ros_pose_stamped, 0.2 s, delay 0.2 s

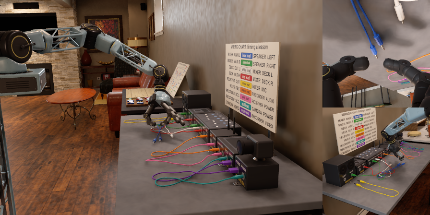R 695 11 75, -21 -38 -90, 72 -68 12, 25, tips 0 -25 158, 30 125 157, 0 23 160, -30 125 157. Camera 285 -1398 469, 29 94 -20, 95 -30 -3
pose: {position: {x: 0.6952, y: 0.0110, z: 0.0747}, orientation: {x: 0.900, y: 0.374, z: -0.174, w: 0.141}}
gripper: {position: 0.0253}
thumb: {thumb_x: 0.0000, thumb_y: -0.0252, thumb_z: 0.1579}
index: {index_x: 0.0303, index_y: 0.1246, index_z: 0.1569}
middle: {middle_x: 0.0000, middle_y: 0.0234, middle_z: 0.1602}
ring: {ring_x: -0.0303, ring_y: 0.1245, ring_z: 0.1568}

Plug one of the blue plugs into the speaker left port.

pose: {position: {x: 0.6819, y: -0.0072, z: 0.0546}, orientation: {x: 0.914, y: 0.337, z: -0.182, w: 0.136}}
thumb: {thumb_x: 0.0000, thumb_y: -0.0250, thumb_z: 0.1579}
index: {index_x: 0.0303, index_y: 0.1244, index_z: 0.1569}
middle: {middle_x: 0.0000, middle_y: 0.0239, middle_z: 0.1604}
ring: {ring_x: -0.0303, ring_y: 0.1248, ring_z: 0.1574}
